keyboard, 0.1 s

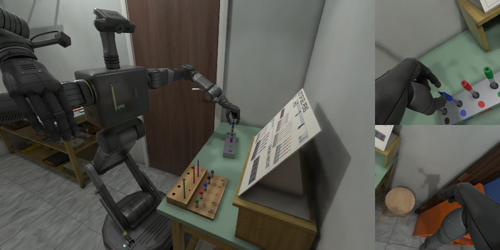R -278 152 341, 0 100 0, 80 0 -61, 96, tips 15 -12 123, 21 106 124, 4 106 125, -13 107 122, -28 104 102. L 274 446 984, 10 99 -7, -96 11 27, 9, tips 15 -30 124, 15 -64 125, 7 -44 72, -10 -42 61, -21 -38 56. Base. Camera 589, -1 42 91, 100 2 0

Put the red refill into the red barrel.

L> r13 x2 ring 0 0 1
